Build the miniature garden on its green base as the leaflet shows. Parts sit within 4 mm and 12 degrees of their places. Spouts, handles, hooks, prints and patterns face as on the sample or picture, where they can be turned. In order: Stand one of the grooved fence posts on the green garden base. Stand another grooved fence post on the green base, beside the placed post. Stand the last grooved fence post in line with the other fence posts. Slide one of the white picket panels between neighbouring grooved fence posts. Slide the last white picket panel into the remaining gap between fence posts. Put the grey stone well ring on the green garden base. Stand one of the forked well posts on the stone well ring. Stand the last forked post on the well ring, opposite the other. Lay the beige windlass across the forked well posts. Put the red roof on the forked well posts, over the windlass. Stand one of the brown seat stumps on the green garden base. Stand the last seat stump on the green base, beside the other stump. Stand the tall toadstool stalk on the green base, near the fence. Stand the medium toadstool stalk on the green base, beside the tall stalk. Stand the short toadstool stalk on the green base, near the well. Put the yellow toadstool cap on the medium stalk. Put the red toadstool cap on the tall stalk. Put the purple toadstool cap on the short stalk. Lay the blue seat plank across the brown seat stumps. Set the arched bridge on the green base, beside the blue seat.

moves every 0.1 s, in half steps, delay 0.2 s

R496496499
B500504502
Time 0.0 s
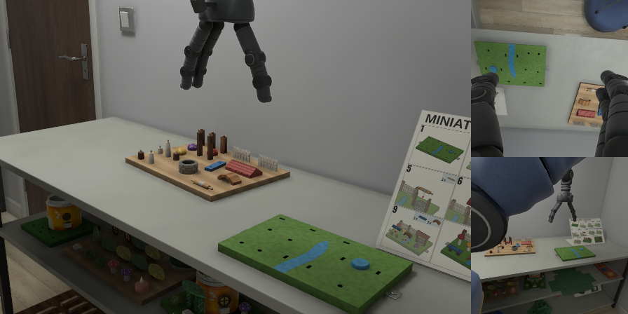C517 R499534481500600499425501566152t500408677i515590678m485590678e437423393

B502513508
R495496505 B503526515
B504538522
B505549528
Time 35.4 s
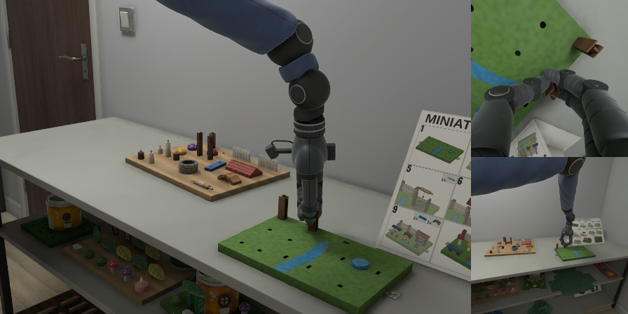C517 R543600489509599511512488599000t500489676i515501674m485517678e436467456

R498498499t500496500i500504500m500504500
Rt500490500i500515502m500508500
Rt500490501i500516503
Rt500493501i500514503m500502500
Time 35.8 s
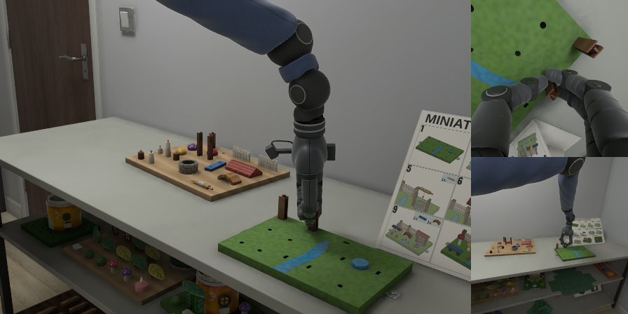C517 R544600489508599511512488599008t500484676i515506675m485522678e436467456

Ri500508502m500497500
R496486503t500499500i500505501m500497500
R495470504t500499500m500498500
R490454513
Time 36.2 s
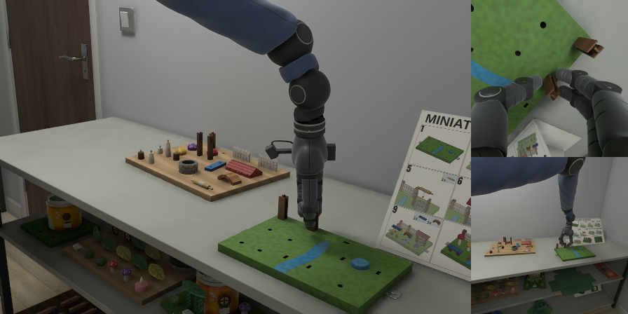C517 R543600489508599511512488599022t500477677i515520678m485523678e435466456

R484442528499498502500
R479438550499496502500
R471440573501496503500e504476521
R464450590501494503500
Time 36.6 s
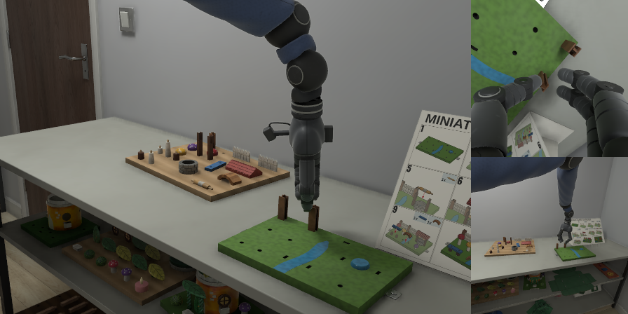C517 R541589495508599510511489599024t500476677i515522678m485523678e433460457

R461460595499492502500
R460472597498492503500
R460476599500494504500
R459480601500494504500
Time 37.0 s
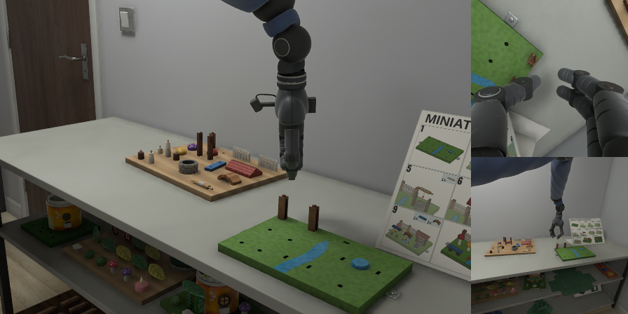C517 R533580515506599510506490599024t500476677i515522678m485523678e433455461

R458484600501492503500
R458486600501492503500
R458488600501494503500e527514538
R458492600501494503500
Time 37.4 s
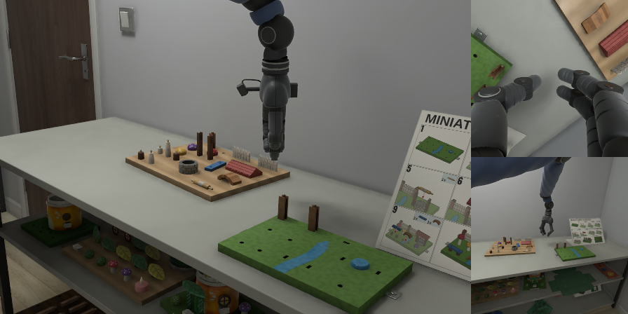C517 R525577538503600509501491600024t500476677i515522678m485523678e437456466

R457494602501492503500
R459494601501492503500
R459496601501492503500
R459496598501494503500e529508560
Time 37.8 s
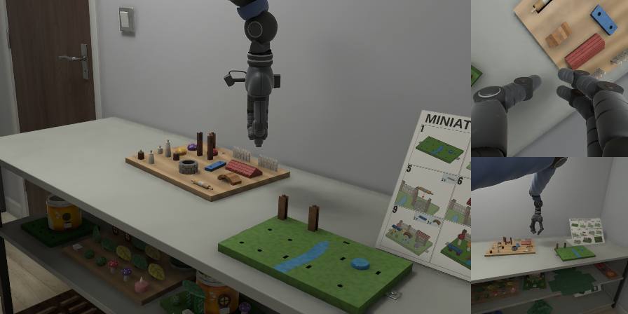C517 R516577560501600509496491600024t500476677i515522678m485523678e442458475

R460498597501494503500e528508561
R461498595501492503500e529514560
R463498591503492504500
R463500591503494504500
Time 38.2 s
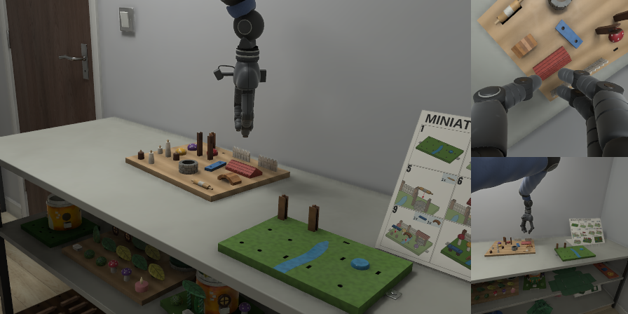C517 R508577581499600508491492599024t500476677i515522678m485523678e448458488

R460502597501494503500
R458502600501494503500
R458504600501492503500
R459508598501492503500
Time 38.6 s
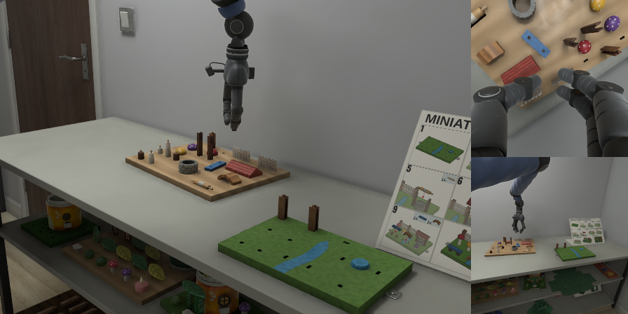C517 R500578603496600507486492599024t500476677i515522678m485523678e451455505

R460512599503494502500
R464516592503494502500
R468520578502494501500
R474524563502496501500
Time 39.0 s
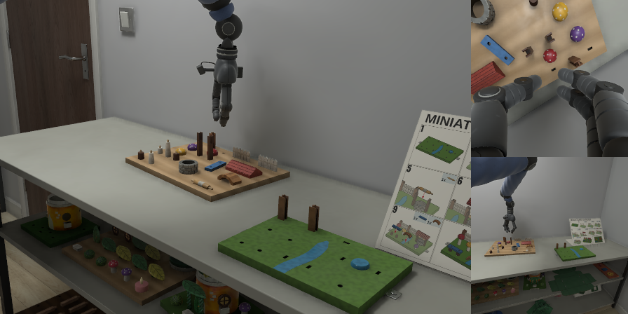C517 R492582624494600507481492598024t500476677i515522678m485523678e452452525

R483526543503498502500
R488524525503498502500
R494518510
R496510503
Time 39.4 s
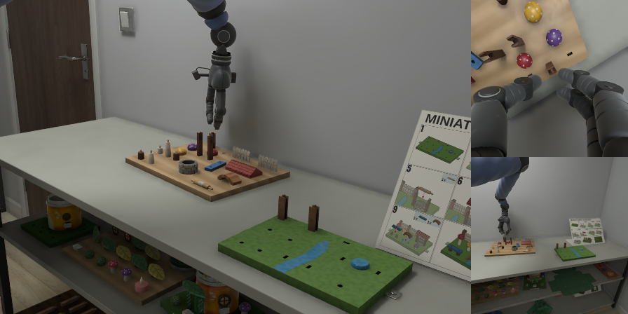C517 R488588635493599507479492597024t500476677i515522678m485523678e453454535

hold
hold
R498506499
R497518498500498500500
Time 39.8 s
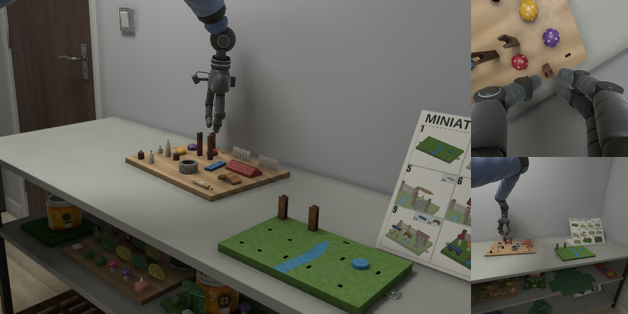C517 R487590635493599508479491597024t500476677i515522678m485523678e453455536

R496530500
R497534501500498500500
R498530499
R497522498
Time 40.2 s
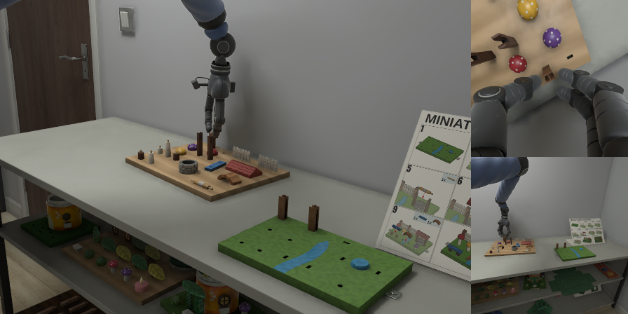C517 R487597636492599507477491597024t500476677i515522678m485523678e454458538

R497512498501500498500
R498506499
hold
hold
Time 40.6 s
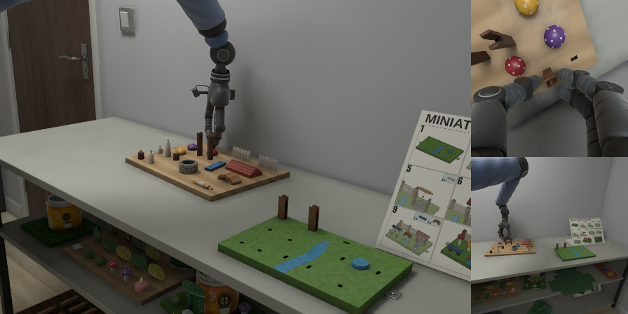C517 R487601635493599507477491597024t500476677i515522678m485523678e455460539

Rt500504500i500496500m500496500
Rt500505500i500495500m500495500
Rt500505500m500495500
Rt500505500i500495500m500495500
Rt500505500i500495500m500495500
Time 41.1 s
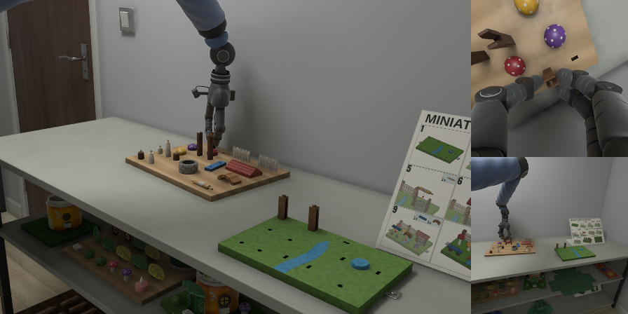C517 R487601635493599507477491597017t500480677i515519678m485519678e455460539

Rt500505500i500495500m500495500
Rt500499500i500500499m500495500
Rt500499500m500495500
Ri500500499m500495500
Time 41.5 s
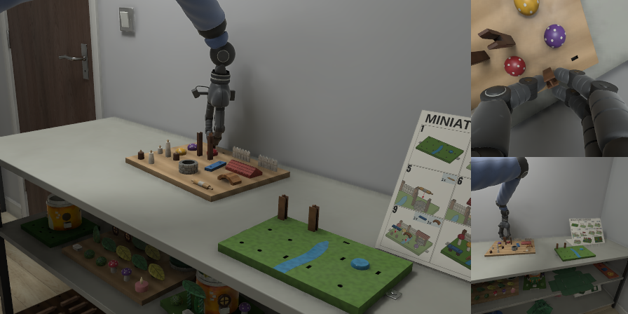C517 R487601635493599507477491597009t500484677i515516679m485514678e455460539

Rm500495500
Rt500505498i500497500m500498499
R496496500t500511496i500493498m500495497
Rt500514494i500490496m500493496
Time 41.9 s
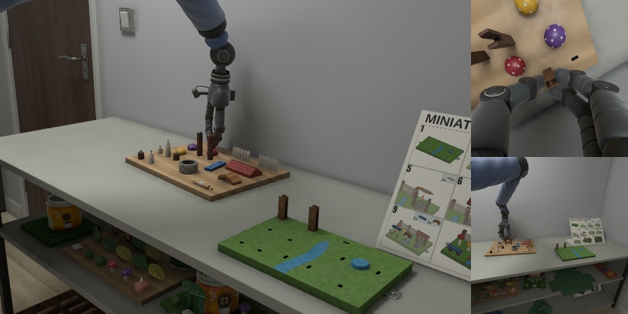C517 R487601635493599507477491597007t500482677i515517678m485508678e455460539

R497490498t500512495i500489496
R498482499t500509496
R498476499t500508497i500487495
R497472501
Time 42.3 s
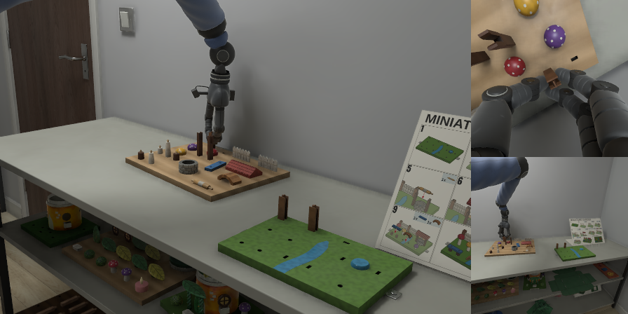C517 R487600635493599507477491597000t500488675i515517678m485503675e455459538

R496474500
R497478498
R498486499
R498492499
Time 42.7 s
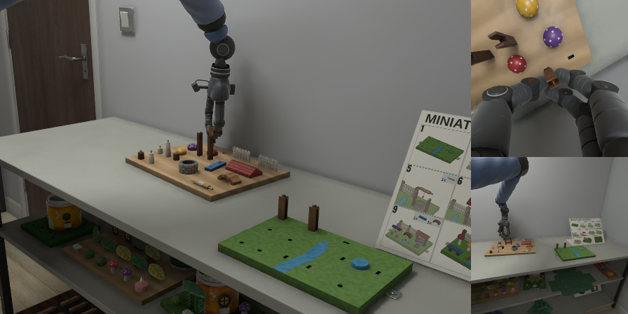C517 R487595635493599507477491597000t500487675i515517678m485502675e454457537

hold
hold
R498482495
R503466486
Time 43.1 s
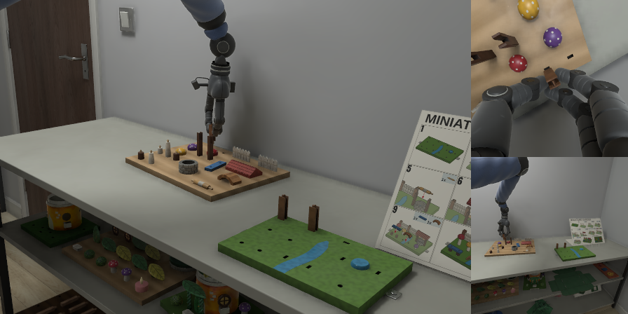C517 R487594635493599507477491597000t500487675i515517678m485502675e454457537

R511456467
R521456445500498500500
R533460425
R541464411499498502500
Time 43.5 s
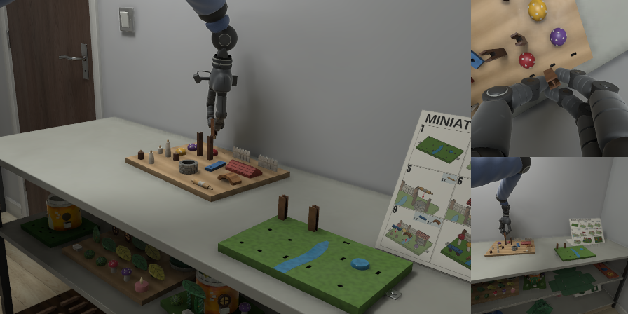C517 R490587629493599508477491597000t500487675i515517678m485502675e453454529

R543472403499498502500
R544478401
R545482399498498499500
R545484399498498499500
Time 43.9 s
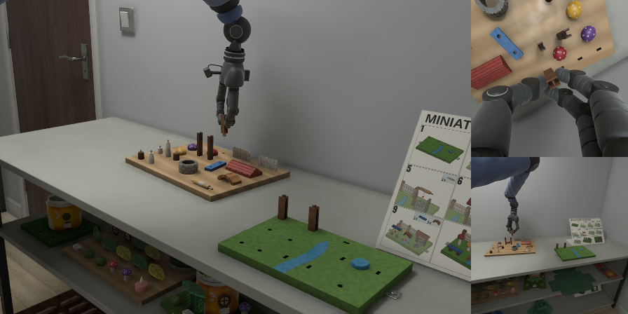C517 R500581608492599508476490596000t500487675i515517678m485502675e452454512

R547486400498498499500
R546490397498498499500
R546492397500498500500
R546492397
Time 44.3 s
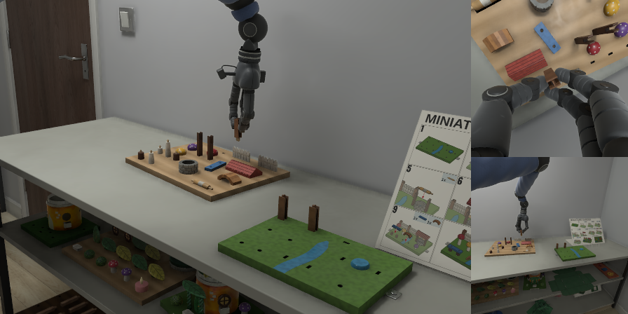C517 R510579587492599508474490596000t500487675i515517678m485502675e450457497

R546492397497498501500
R546494397
R547494400498498499500e494498483
R546494397498496499500t500508497i500486494
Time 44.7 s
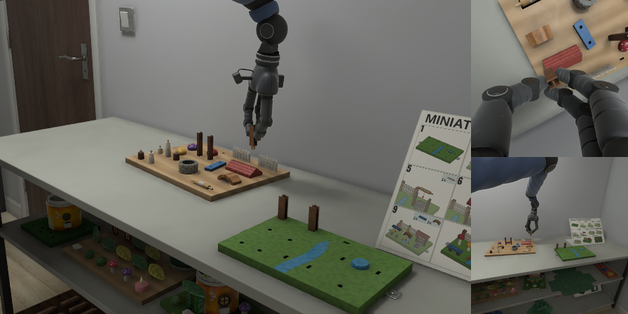C517 R521578565490599509473489596000t500487675i515517678m485502675e448459487

R546494397
R546498397498498499500
R545498399
R545498399498498499500
